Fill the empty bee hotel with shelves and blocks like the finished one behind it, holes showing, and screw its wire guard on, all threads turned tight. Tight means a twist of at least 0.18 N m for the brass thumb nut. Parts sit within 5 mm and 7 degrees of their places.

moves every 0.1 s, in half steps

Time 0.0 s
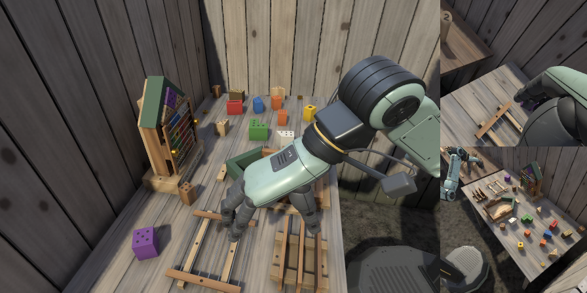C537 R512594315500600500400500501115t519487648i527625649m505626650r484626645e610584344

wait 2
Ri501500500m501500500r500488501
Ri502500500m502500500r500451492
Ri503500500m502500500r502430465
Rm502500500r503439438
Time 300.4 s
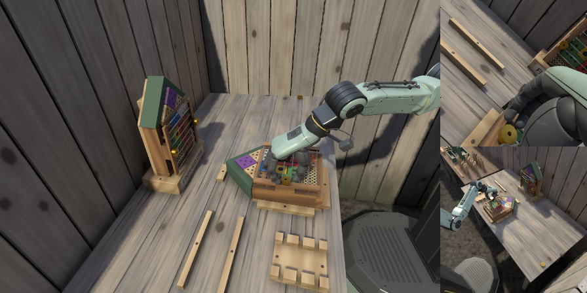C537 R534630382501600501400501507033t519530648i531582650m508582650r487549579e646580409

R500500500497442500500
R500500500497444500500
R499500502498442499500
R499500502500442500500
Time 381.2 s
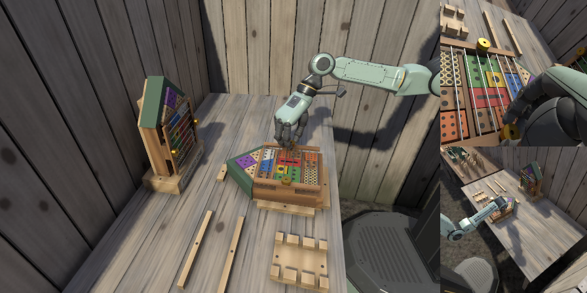C537 R548632427501600500414501449018t518536648i531574650m508574649r486549574e655583423

R500500500502564501500
R500500500502562501500r500501497
R501502498502558501500t505518495i498491497r500501497
R500500500502558501500r500501497
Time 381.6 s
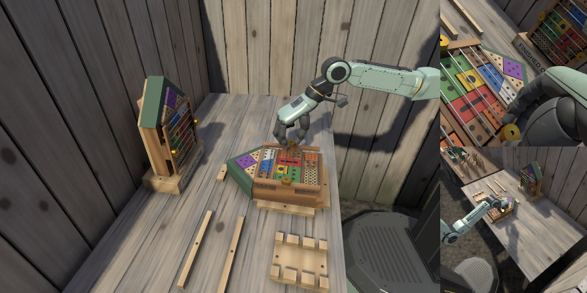C537 R548632427501600500400501500018t516536648i531573649m508575650r486550570e662584420

R500500500502558501500t507519495r500501498
R500500500502556501500r500502498
R502500501502554501500t508519495m499490496r500501499
R500500503500552500500
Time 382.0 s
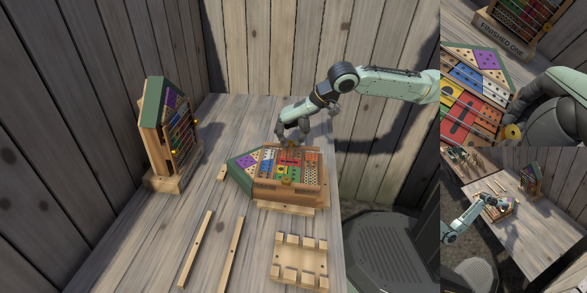C537 R548632426500600501409500540017t517537648i530572649m509576650r486552567e663584418

R500502503500550500500
R502500504501550498500i499494498m499488495
R502500504501552498500
R500500503501552498500
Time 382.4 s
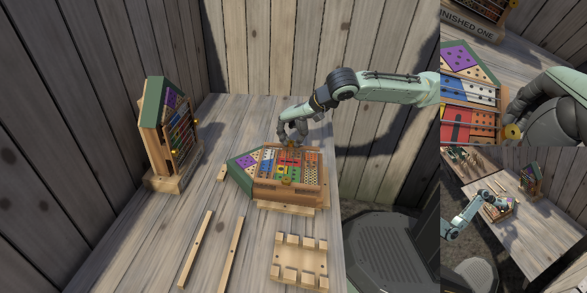C537 R548632426500600501430500571016t516538648i531571649m508575650r486552567e657583416

R502500501501550498500
R503500502500550500500t510517495
R503500502500552500500
R505500504500552497500
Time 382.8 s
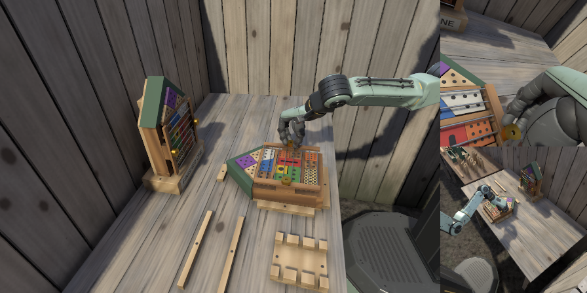C537 R547632426499600501461499592016t514538648i532571649m508575650r486552567e649581414

R505500504500552497500t512518495
R505500504500552497500
R505500504500552497500t514518495i497494498m500488495
R508500503500552497500
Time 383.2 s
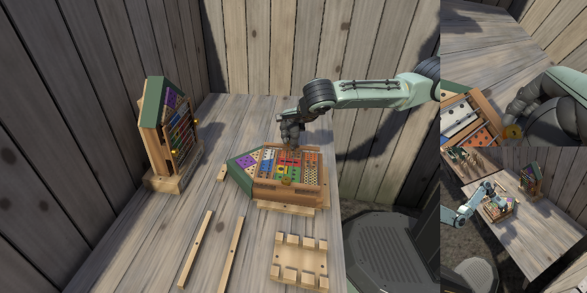C537 R547632426500600501492499600016t517538648i532570649m508576650r486552567e637577411

R509500502500536497500t506517495
hold
R507500500498504499500
hold
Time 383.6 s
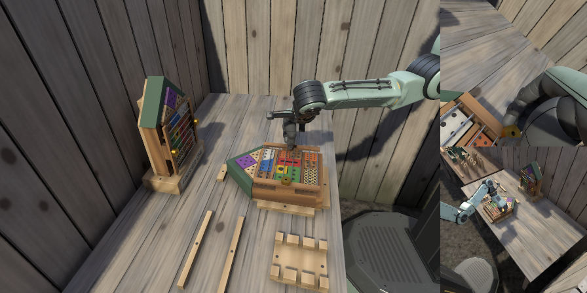C537 R547632427500600501512499599017t522537649i530571649m509576650r486552567e633576410

R502498501500500500500
Rt504518494i499495498
hold
hold
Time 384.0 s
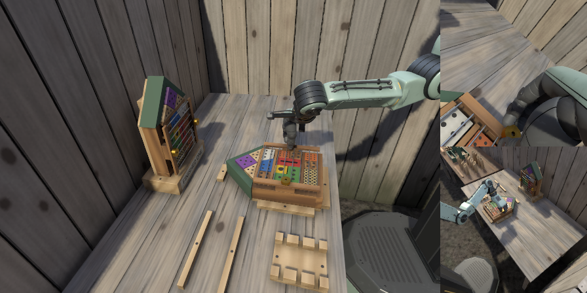C537 R547632427499600502512498599017t521537648i530571649m509576650r486552567e633576410

R502500501500500500500
hold
Rt503518494
hold
hold
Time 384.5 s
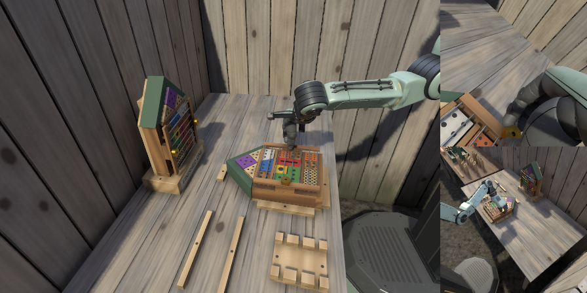C537 R547632427499600502512498599017t521537648i530571649m509576650r486552567e633576410

Rt502510497i500498499m499493497
Rt501501500i500499500m500499500
Rt501500500i500501500m500501500
Rt501500500
Rt501500500i500502500m500501500
Rm500501500
Rt500496500i500505500m500504500
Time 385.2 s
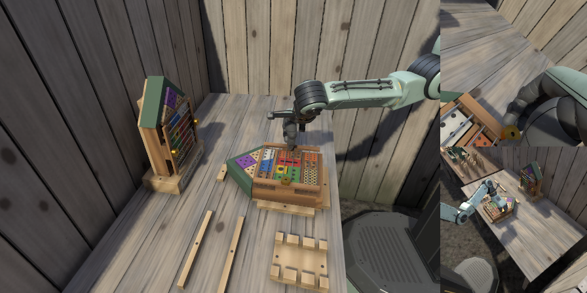C537 R547632427499600502512498599022t521534649i531573649m509578650r486552567e633576410

Rt499493500i500509501m500506500r500498505
Rr500499506
Rt499497500i500506501r500499506
Rt499500500r500499507
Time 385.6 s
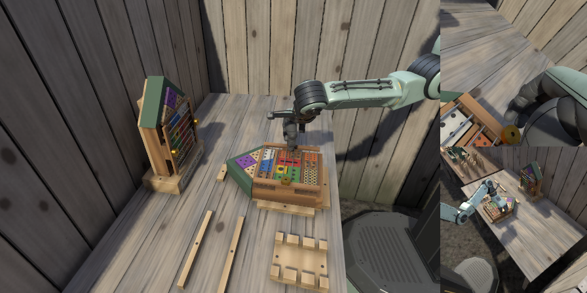C537 R547632427499600502512498599035t520528649i531581650m509583650r486550573e633576410

hold
Rr500499505
hold
hold
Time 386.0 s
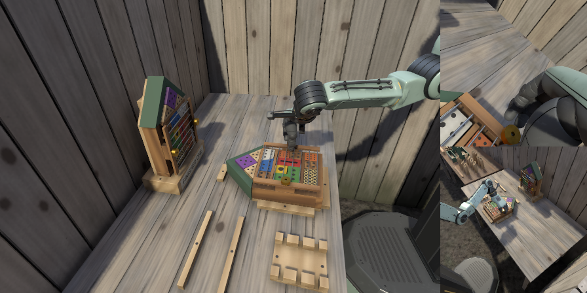C537 R547632427499600502512498599035t520529649i530583650m509583650r486549579e633576410

R504494498495468496500t500501500m499499500
R510490497494434495500
R510490500496422499500
R507494500497420500500
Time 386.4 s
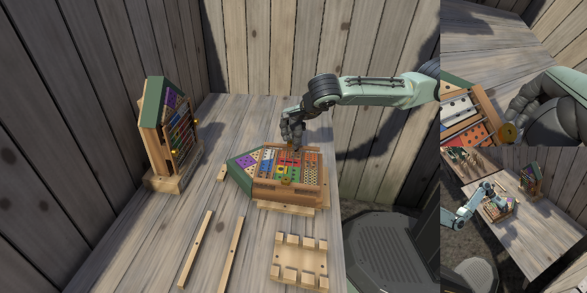C537 R548630426502600499473502596034t520529649i530583650m508583650r486549580e644580413

R503500500499422502500
R498502499498426503500
R497500500498430503500
R499500502499434502500
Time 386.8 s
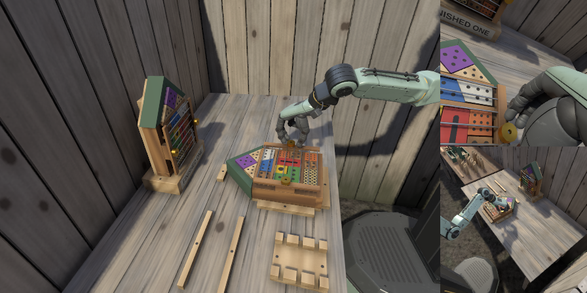C537 R548630426502600499425503566034t520530649i530583650m508583650r486549580e658583417

R502500501499436502500t500502500i500498500m500498500
R502506501498440503500t500505500i500495500m500495500
R500512500498444503500t500508500i500492500m500492500
R500510500499462502500t500505500i500495500m500495500
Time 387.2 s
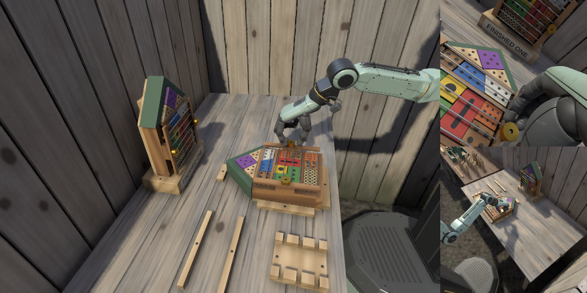C537 R549631426502600499403502526025t520534649i531579650m508578650r486549580e663584419

R500504500499484502500t500504500i500501500m501500500
Rt499504500
Rt500505499i500496499m500496499
Rt501509497i499491498m500492498r500500496
